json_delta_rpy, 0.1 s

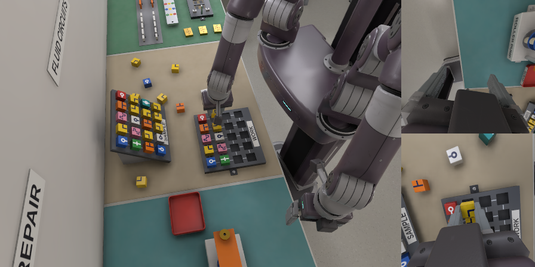R 333 -68 64, -4 -25 -97, -98 17 0, 29. L 266 401 167, -1 -1 -100, 91 -42 0, 94. Base. Camera 572 498 868, -17 -52 -84, -94 34 -2

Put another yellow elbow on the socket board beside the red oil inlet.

{"right": {"position": {"x": 0.0, "y": -0.6, "z": -4.9}, "grip": 0.00}}
